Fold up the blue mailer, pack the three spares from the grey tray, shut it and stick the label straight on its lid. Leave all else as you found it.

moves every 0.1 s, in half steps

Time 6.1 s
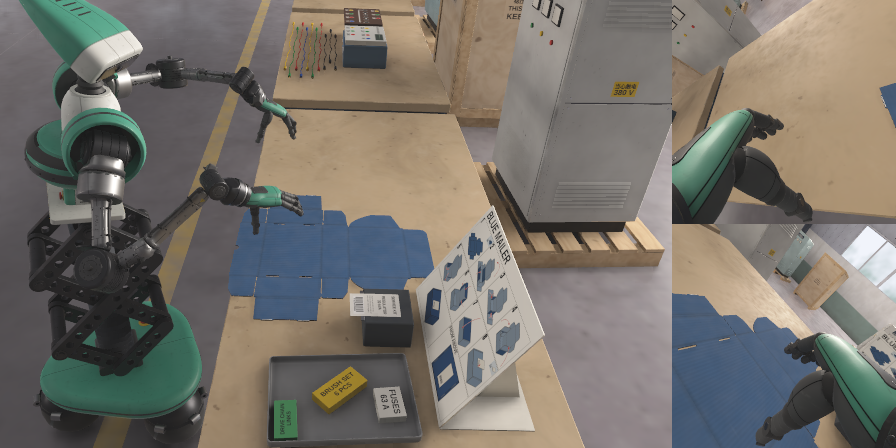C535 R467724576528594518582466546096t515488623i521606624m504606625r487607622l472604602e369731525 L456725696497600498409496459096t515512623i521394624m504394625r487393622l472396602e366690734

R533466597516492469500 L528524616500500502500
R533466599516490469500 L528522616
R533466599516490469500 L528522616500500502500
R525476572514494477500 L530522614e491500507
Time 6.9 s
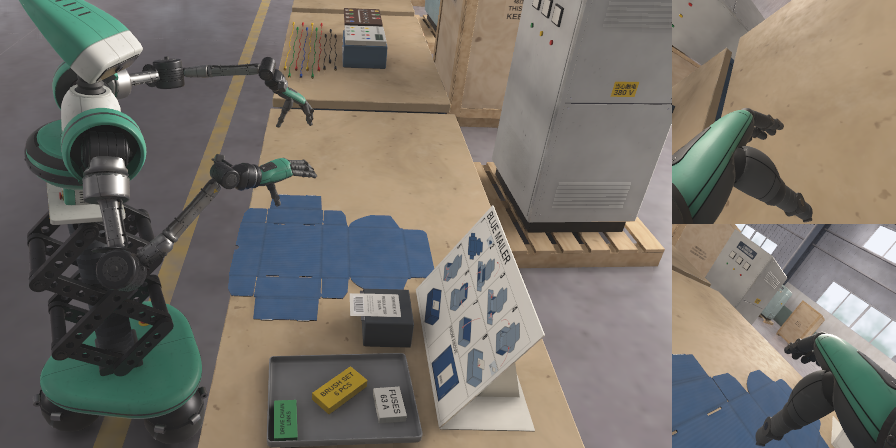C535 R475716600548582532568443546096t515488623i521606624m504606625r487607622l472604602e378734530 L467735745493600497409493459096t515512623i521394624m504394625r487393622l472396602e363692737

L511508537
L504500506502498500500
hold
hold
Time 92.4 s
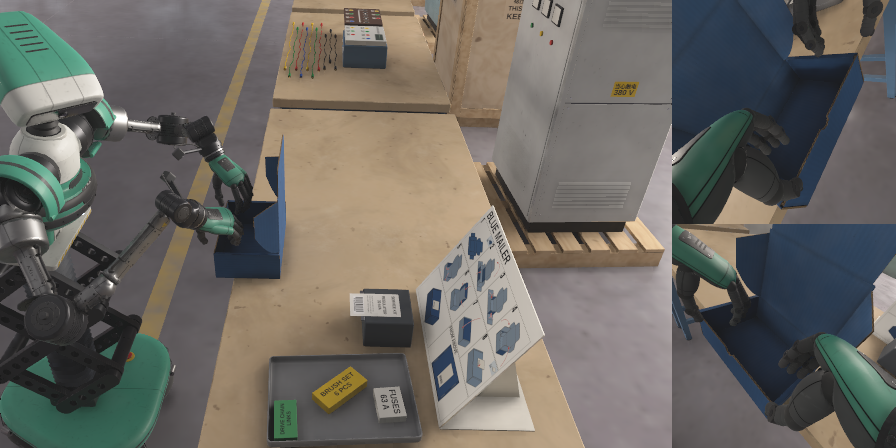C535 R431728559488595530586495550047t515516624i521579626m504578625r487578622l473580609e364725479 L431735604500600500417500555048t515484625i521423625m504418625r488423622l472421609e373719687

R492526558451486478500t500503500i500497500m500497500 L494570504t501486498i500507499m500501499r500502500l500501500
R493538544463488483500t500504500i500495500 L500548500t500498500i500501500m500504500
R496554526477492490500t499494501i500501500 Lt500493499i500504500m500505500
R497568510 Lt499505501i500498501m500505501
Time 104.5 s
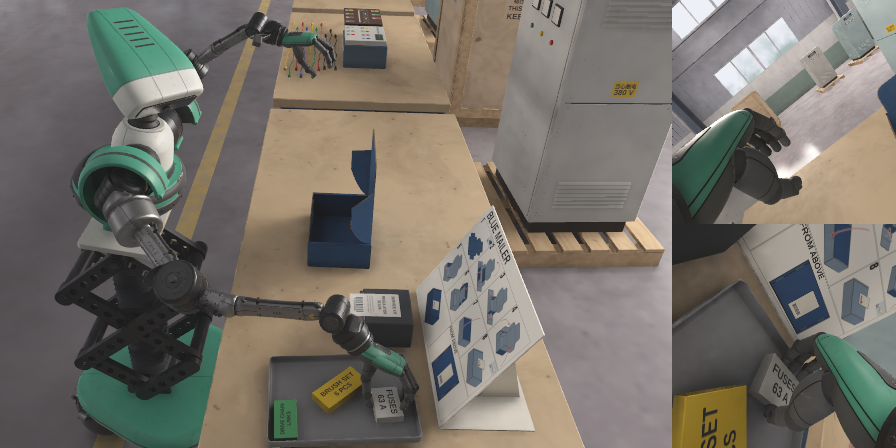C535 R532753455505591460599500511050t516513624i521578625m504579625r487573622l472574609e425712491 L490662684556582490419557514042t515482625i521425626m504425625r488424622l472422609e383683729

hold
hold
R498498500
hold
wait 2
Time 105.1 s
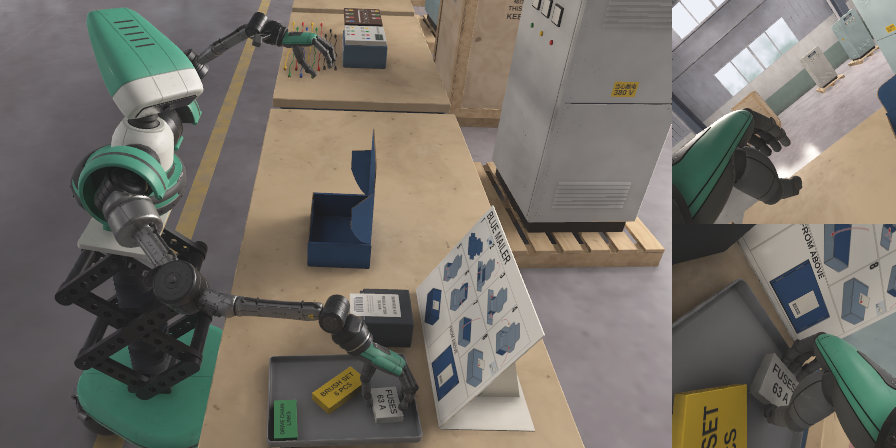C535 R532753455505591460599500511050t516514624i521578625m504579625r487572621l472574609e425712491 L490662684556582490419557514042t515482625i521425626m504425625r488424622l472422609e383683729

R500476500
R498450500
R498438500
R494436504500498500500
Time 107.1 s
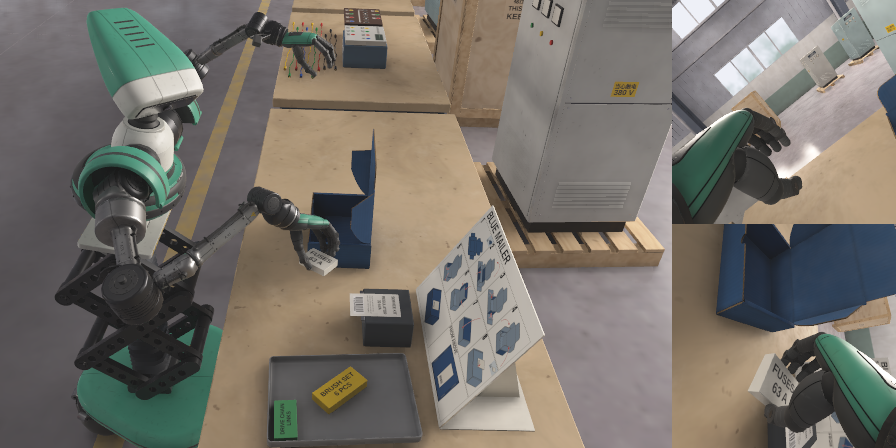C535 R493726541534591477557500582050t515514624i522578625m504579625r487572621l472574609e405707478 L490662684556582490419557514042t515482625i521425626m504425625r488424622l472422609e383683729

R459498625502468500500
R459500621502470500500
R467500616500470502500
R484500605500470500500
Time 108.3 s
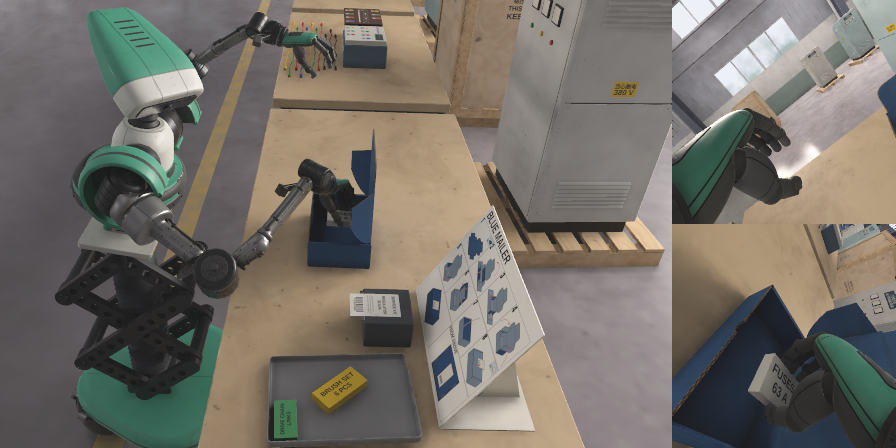C535 R507730590540592499502500600050t515514624i522578625m504579625r487572621l472574609e439719510 L491662684556582490419557514042t515482625i521425626m504425625r488424622l472422609e383683729

R502572496
R498570496i499491499m501495500
R498560498
R500550500
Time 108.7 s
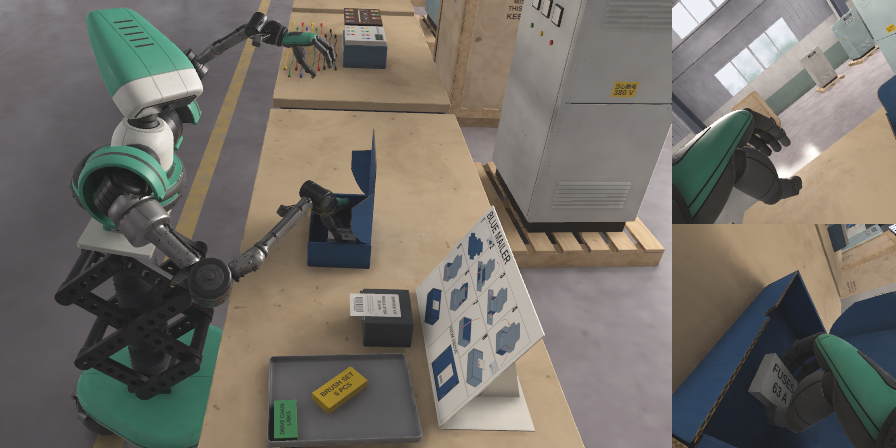C535 R508746590541591499501500600050t515514624i521578625m504579626r487572621l472574609e435724509 L490662684556582490419557514042t515482625i521425626m504425625r488424622l472422609e383683729

R500538500
R500526500t500510499i499493499m500496499
R500514500t500504500i500498500m500499500
R500504500t500499500i500501500m500501500r500501500l500501500
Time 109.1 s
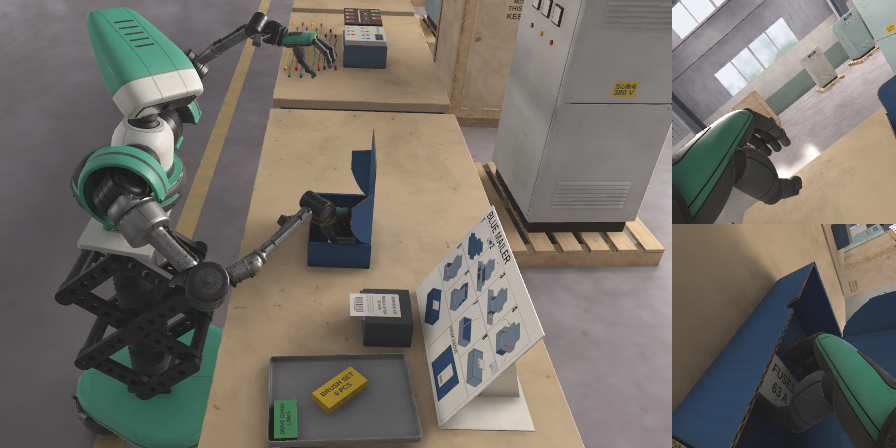C535 R508752590541591500501500600050t515513624i521578625m504579626r487572621l472574609e433727509 L490662684556582490419557514042t515482625i521425626m504425625r488424622l472422609e383683729

Rt500499500i500502500m500502500r500502500l500502500
Rt500499500i500502500m500502500r500503500l500503500
Rt500498500i500502500m500503500r500503500l500503500
Rt500495500i500505500m500505500r500507500l500507500
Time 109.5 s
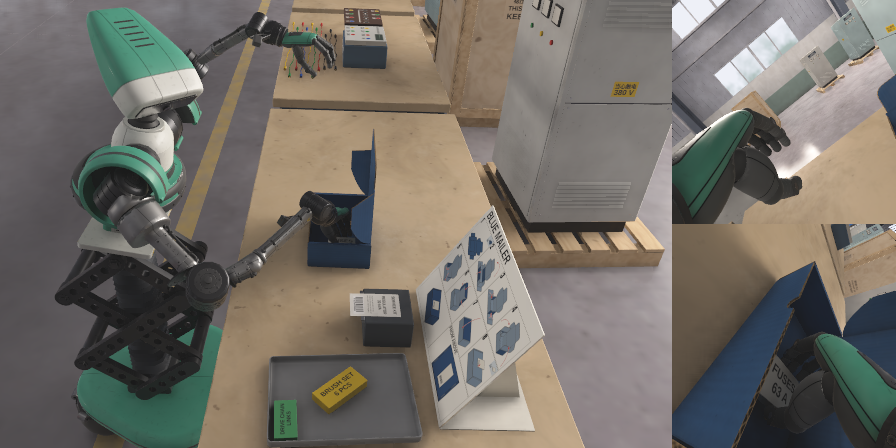C535 R508752590541591500501500600055t515511624i521581625m504581626r487575621l472577609e433727509 L491662684556582490419557514042t515482625i521425626m504425625r488424622l472422609e383683729

Rt500494500i500507500m500507500r500513500l500514500
Rl500512500
Rt500498500r500508500
hold
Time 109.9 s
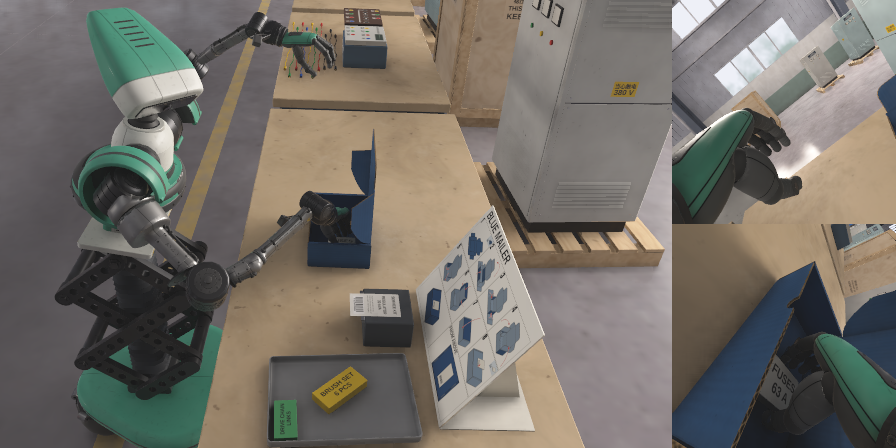C535 R508752590541591499501500600067t515506624i521587625m504588626r487587621l472590609e433727509 L490662684556582490419557514042t515482625i521425626m504425625r488424622l472422609e383683729

hold
hold
hold
R500454500
R500410500
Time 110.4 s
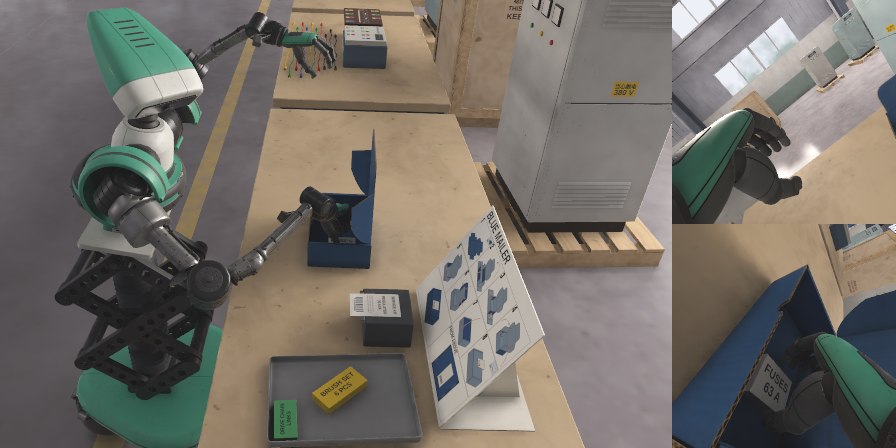C535 R509746590541591500501500600067t515506624i521588625m504588626r487588621l472590609e434726509 L491662684556582490419557514042t515482625i521425626m504425625r488424622l472422609e383683729

R498388500
R490396497500504502500t500499500i500501500m500501500r500502501l500501500e524454500
R453428485501524512500
R412466467502544522500t500498500i500502500m500502500r500502500l500502499
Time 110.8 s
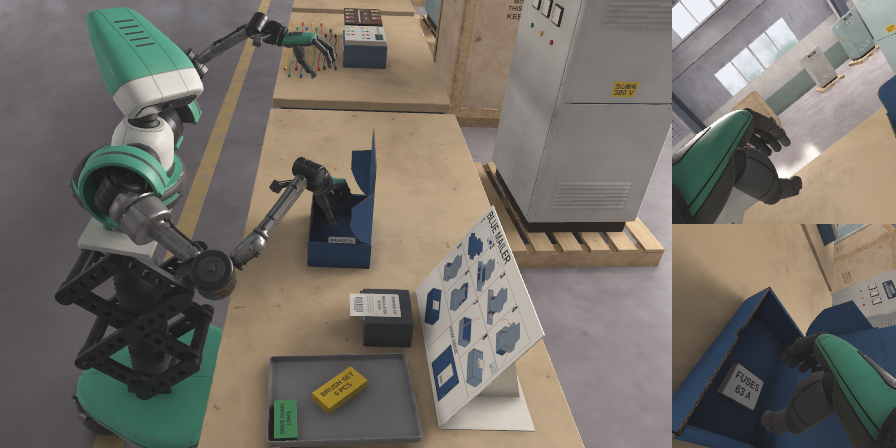C535 R502728588535593496513500599069t515505624i521588625m504589626r487590622l472590609e437717508 L491662684556582490419557514042t515482625i521425626m504425625r488424622l472422609e383683729

R397488454502554524500
R408492445504556524500i500502500
R435496431507558521500
R464502415509558515500
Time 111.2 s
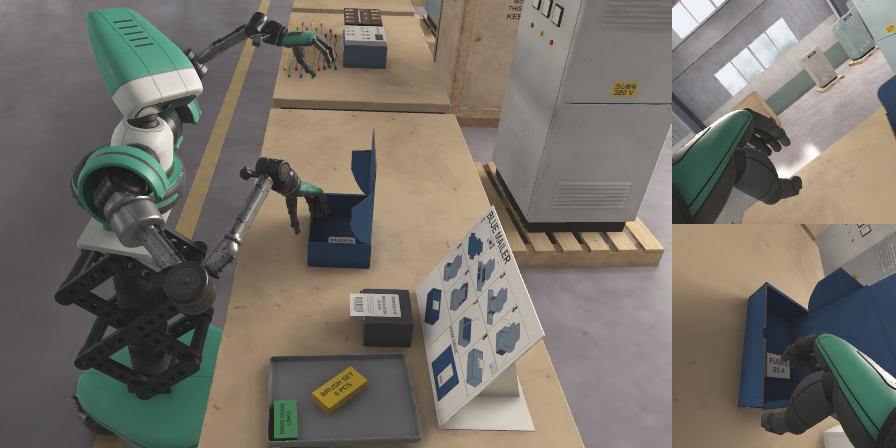C535 R484726575518598489552500586071t515504624i521590625m504590626r487590621l473589609e428717496 L490662684556582490419557514042t515482625i521425626m504425625r488424622l472422609e383683729

R494506395509558509500
R517508383512558505500
R527508376512558503500
R531510374512558501500
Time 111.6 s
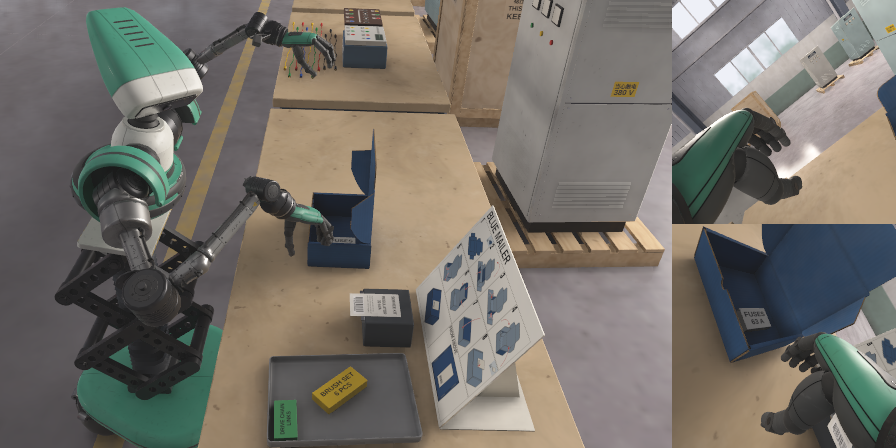C535 R488728550510599492583496556071t515504624i521590625m504590626r487590621l473589609e411712482 L490662684556582490419557514042t515482625i521425626m504425625r488424622l472422609e383683729

R531510376510558501500e431452459
R531508376510558501500
R531508376510558501500
R531508376512558501500
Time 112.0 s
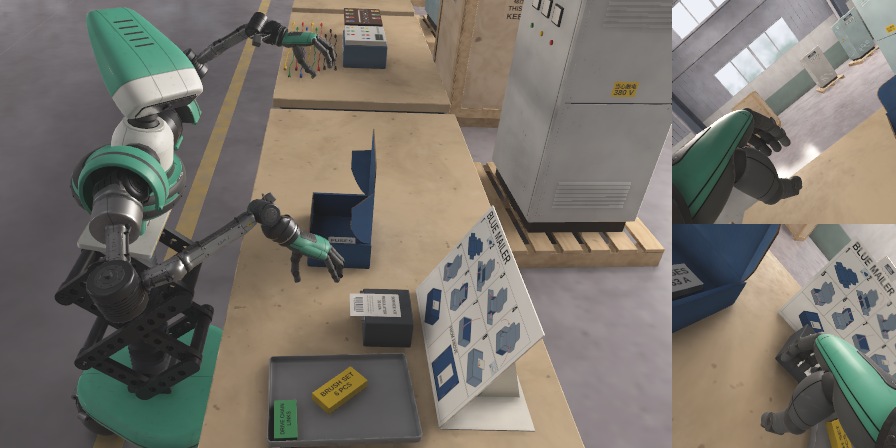C535 R494730523507600497599494516071t515504624i521590625m504590626r487590621l473589609e398702475 L490662684556582490419557514042t515482625i521425626m504425625r488424622l472422609e383683729

R531508374512558499500
R531508374510558499500
R531508374510558499500
R531508374510558501500
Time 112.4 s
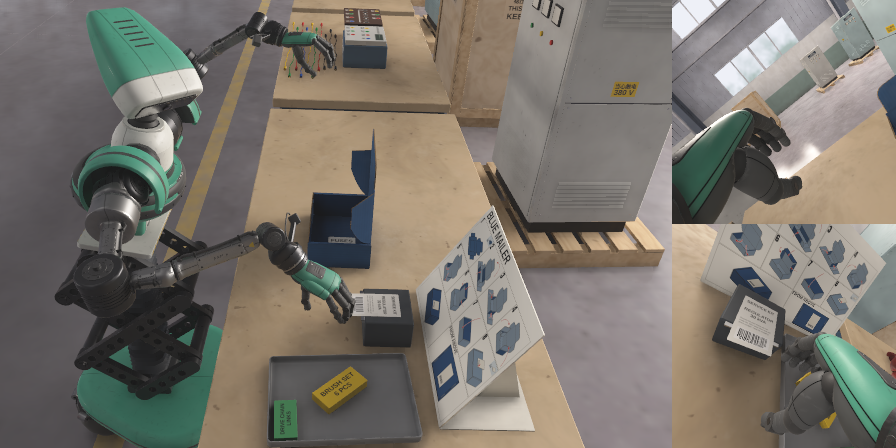C535 R501732496507600504596494472071t515504624i521590625m504590626r487590621l473589609e393697474 L490662684556582490419557514042t515482625i521425626m504425625r488424622l472422609e383683729

R529510374510558501500
R531510374512558499500
R531510372512558499500
R527508382510556501500
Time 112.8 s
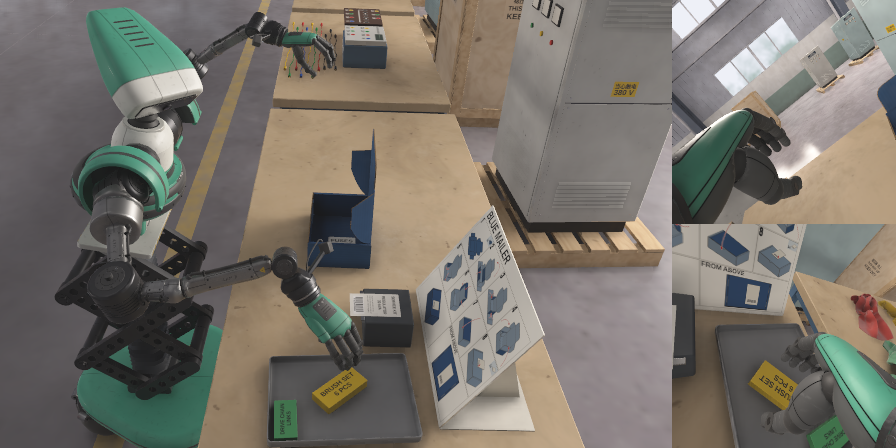C535 R507734469509599510576499435072t515504624i521590625m504590626r487590621l473589609e398703475 L490662684556582490419557514042t515482625i521425626m504425625r488424622l472422609e383683729

R517506429504536500500
R508504477500512500500
hold
hold
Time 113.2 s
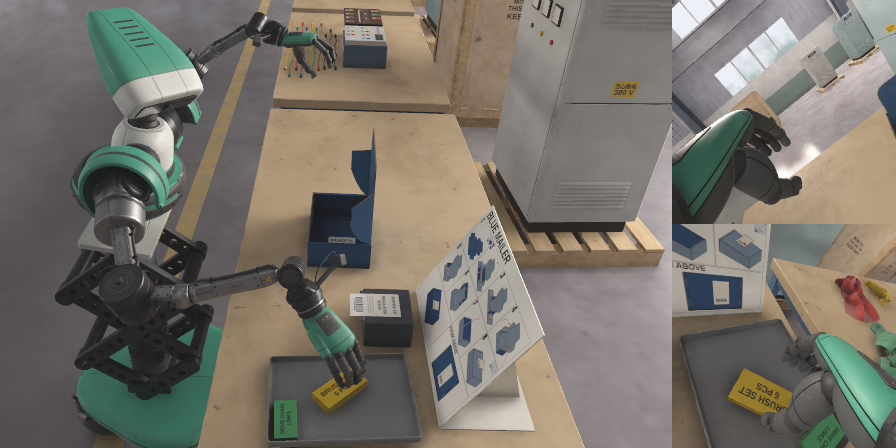C535 R509735463510599510568500427072t515504624i521590625m504590626r487590621l473589609e403706477 L491662684556582490419557514042t515482625i521425626m504425625r488424622l472422609e383683729

hold
hold
hold
R502498502
hold
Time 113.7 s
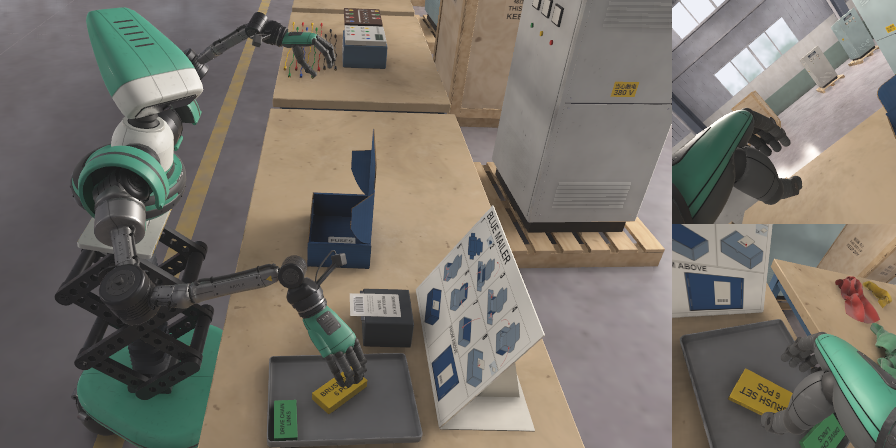C535 R509735463510599510569500427072t515504624i521590625m504590626r487590621l473589609e403706477 L490662684556582490419557514042t515482625i521425626m504425625r488424622l472422609e383683729

R500500500
hold
hold
R498530498500502500500
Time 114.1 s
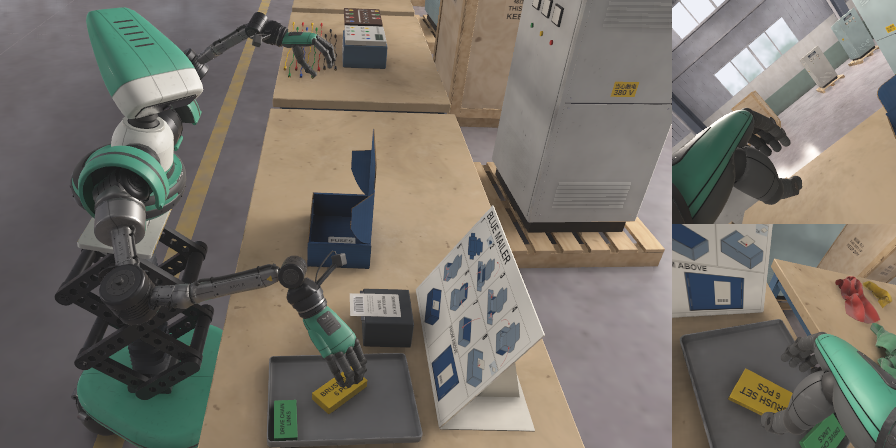C535 R509735463510599510569500427072t515504624i521590625m504590626r487590621l473589609e403706477 L490662684556582490419557514042t515482625i521425626m504425625r488424622l472422609e383683729

R496560498e486500495
R496568498e486504497
R498556498e492508499
R500546500
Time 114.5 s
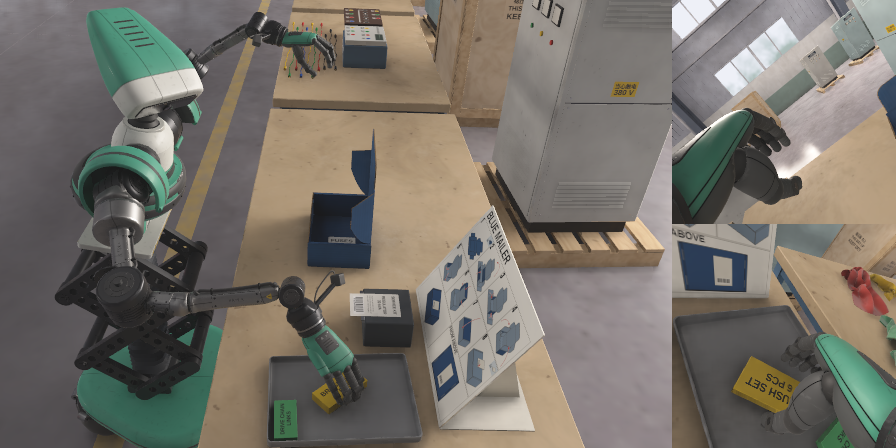C535 R508749463510599509568500427072t515504624i521590625m504590626r487590621l473589609e401707477 L490662684556582490419557514042t515482625i521425626m504425625r488424622l472422609e383683729

R500538500
R500522500
hold
hold
Rt500504500i500497500m500497500r500497500l499499500
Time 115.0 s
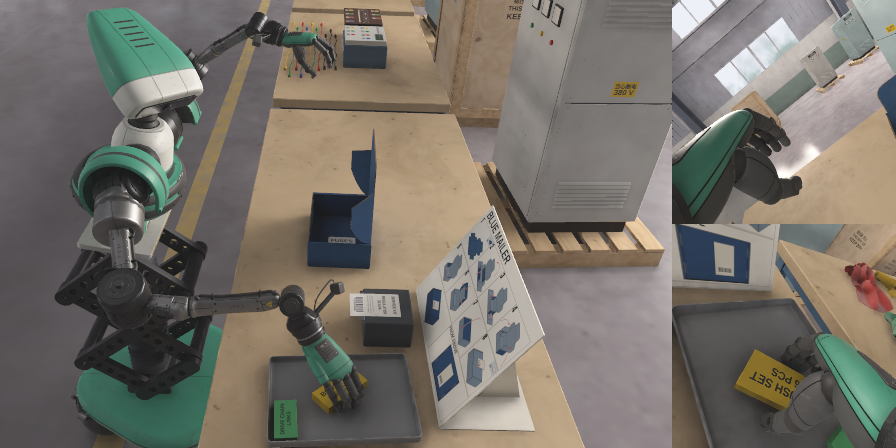C535 R508753463510599509568500427071t515504624i521590625m504590626r487590621l473589609e400709477 L490662684556582490419557514042t515482625i521425626m504425625r488424622l472422609e383683729

Rt500509500i500491500m500492500r500491500l499493500
Rt500513500i500488500m500488500r500487500l499490500
Rt500512500i500488500m500488500r500488500
Rt500502500i500499500m500499499r500495500l500498499
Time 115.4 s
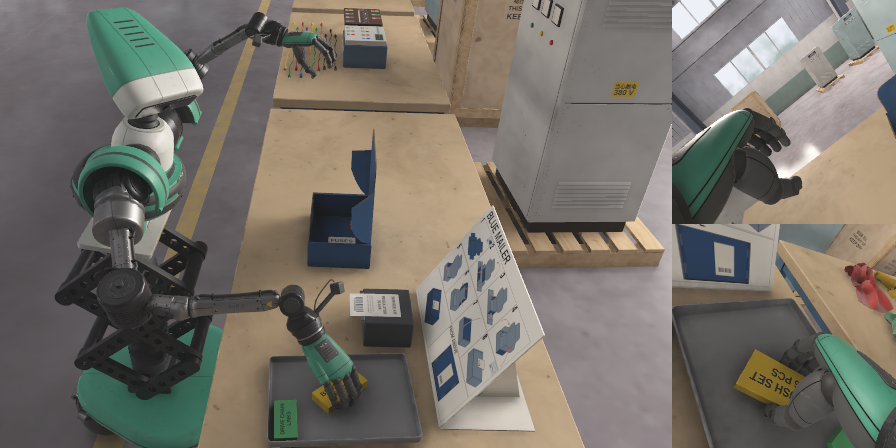C535 R508753463510599509568500427049t515514624i521578625m504579626r487578621l472579609e400709477 L490662684556582490419557514042t515482625i521425626m504425625r488424622l472422609e383683729

Rt500506499i500498499m500500499l500499500
Rt500513498i500496499m500500499r501499500
Rt500514498i500494499m500497499r501498500
Rt500514499i500492500m500495500l500498500
Rl500497500
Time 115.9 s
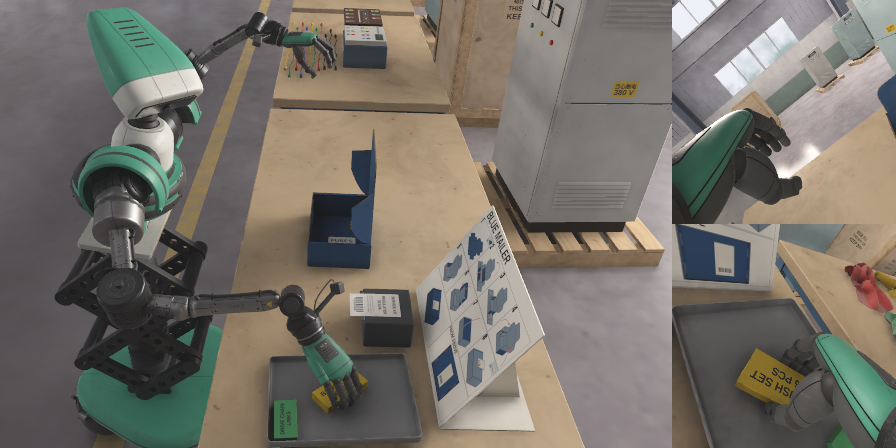C535 R508753463510599509568500427047t516516625i521578625m504579625r488579622l472578609e400709477 L490662684556582490419557514042t515482625i521425626m504425625r488424622l472422609e383683729

hold
Rt500514498r500497500l501500500
hold
R500496502
R500476502
R500452500
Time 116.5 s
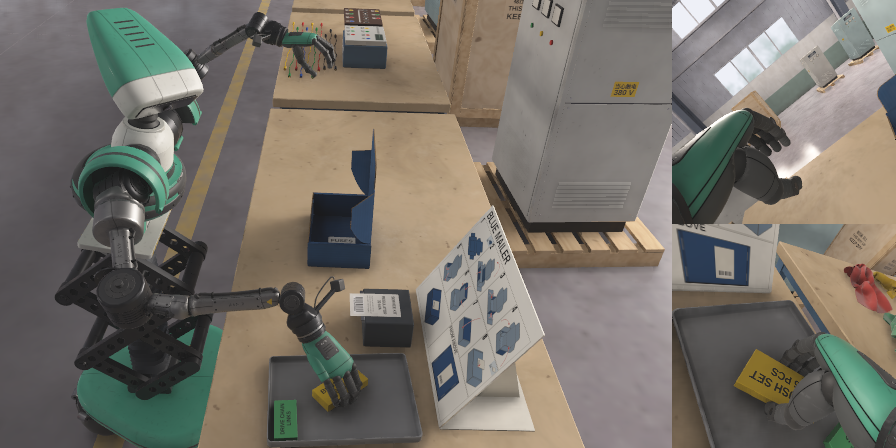C535 R509750463510599509568500427047t516516625i521578626m504579625r487578622l473578609e400708477 L491662684556582490419557514042t515482625i521425626m504425625r488424622l472422609e383683729

R498438498
R494436504
R468426522500494500500
R443418544500486500500
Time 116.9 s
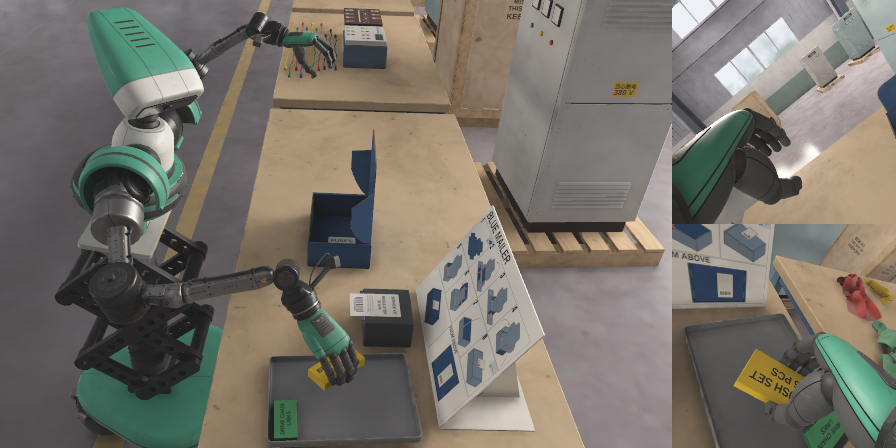C535 R504736466510599510570500429047t516516625i521578626m504579625r487578622l473578609e399704476 L491662684556582490419557514042t515482625i521425626m504425625r488424622l472422609e383683729

R439428566500482500500
R452446585500482502500
R472470604500482502500
R489490618502482502500
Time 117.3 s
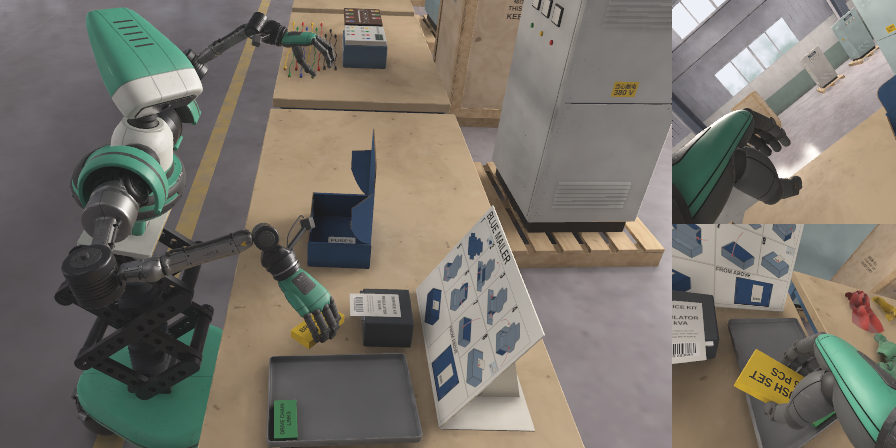C535 R496726484509599510579499438047t516516625i521578626m504579625r487578622l473578609e389691473 L490662684556582490419557514042t515482625i521425626m504425625r488424622l472422609e383683729

R497500624502482500500
R499500626502482500500e541554511
R499498626502482500500e557558520
R499498626500482500500e564560527
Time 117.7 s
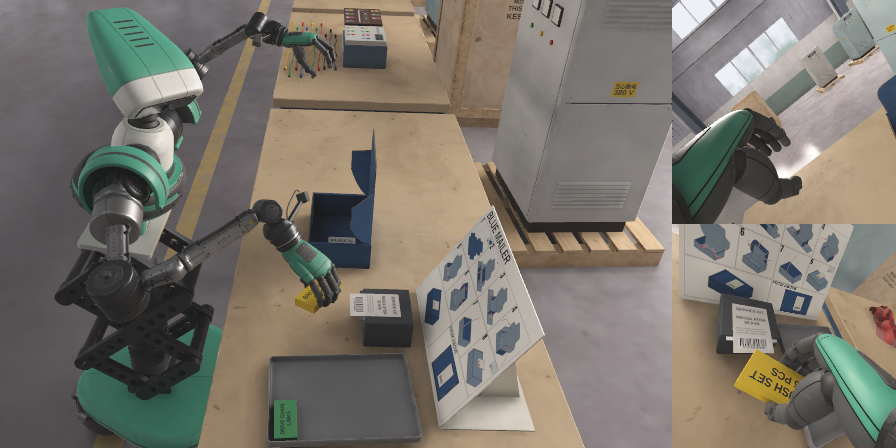C535 R496726508507599512585500448047t516516625i521578626m504579625r487578622l473578609e398702475 L490662684556582490419557514042t515482625i521425626m504425625r488424622l472422609e383683729

R499500626500482500500e570556535
R501500626502482500500e573550541
R501498626502482500500e577542548
R499500626500484500500e576536554
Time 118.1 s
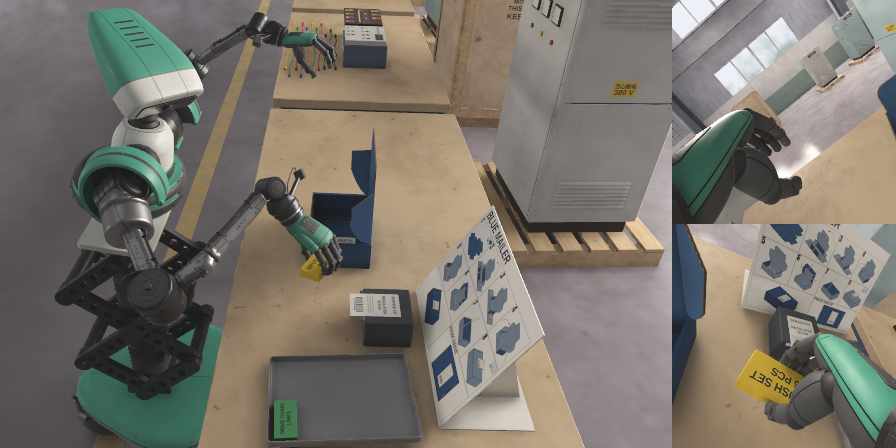C535 R496726539505599513592500461047t516516625i521578626m504579625r487578622l473578609e414713484 L491662684556582490419557514042t515482625i521425626m504425625r488424622l472422609e383683729

R499498626502484500500
R499498626502482500500
R499500626502482500500
R501498626502482500500
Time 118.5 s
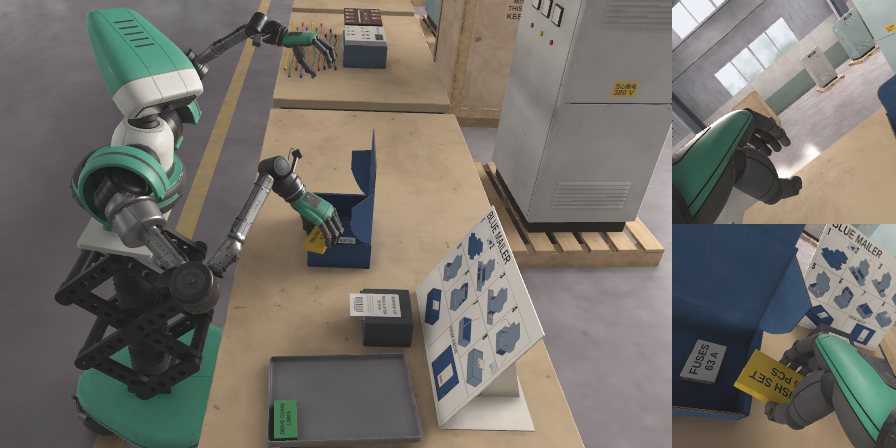C535 R495726566504599514596500473047t516516625i521578626m504579625r487578622l473578609e429718498 L490662684556582490419557514042t515482625i521425626m504425625r488424622l472422609e383683729

R501498626502482500500
R501500626500482500500
R499500626500482500500e552494584
R503498623502484500500e544488583
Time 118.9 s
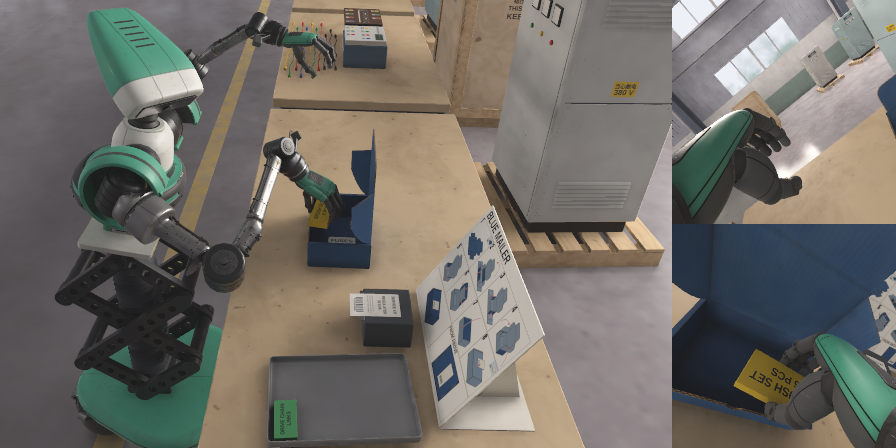C535 R495726593501599513599500486047t516516625i521578626m504579625r487578622l473578609e442719516 L491662684556582490419557514042t515482625i521425626m504425625r488424622l472422609e383683729

R518500608502484500500
R535504591502484498500
R557510570502486498500
R569516549502488500500
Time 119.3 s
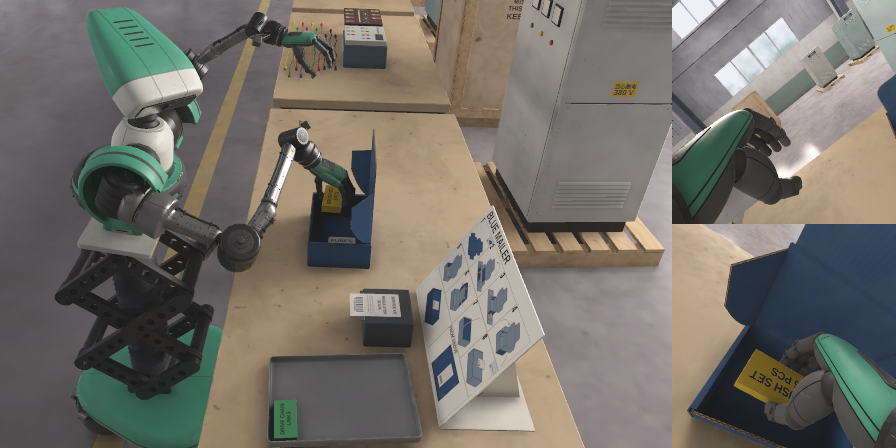C535 R504728612500599514600500497047t516516625i521578626m504579625r487578622l473578609e448716532 L490662684556582490419557514042t515482625i521425626m504425625r488424622l472422609e383683729

R548538526500492500500
R520562505
R502574496502500498500
R498572496e483530483
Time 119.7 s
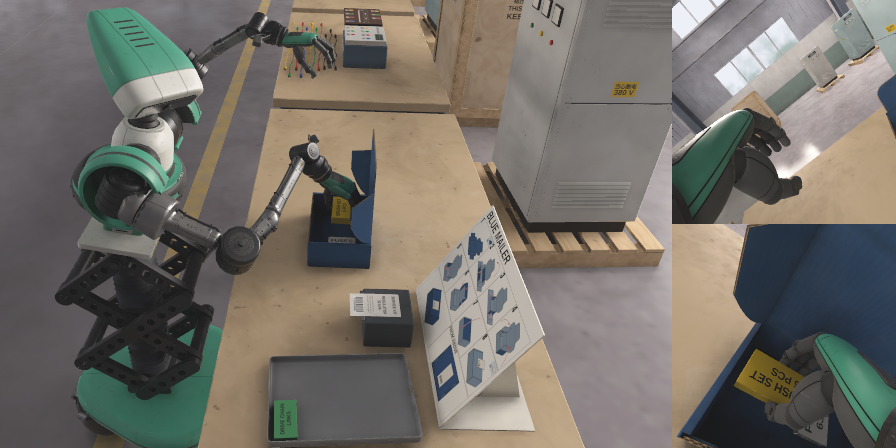C535 R508741614500599514600500499047t516516625i521578626m504579625r487578622l473578609e447720534 L491662684556582490419557514042t515482625i521425626m504425625r488424622l472422609e383683729

R500562498
R500552498
R500538498
R500528498t499510498i500494499m500497499l499500500
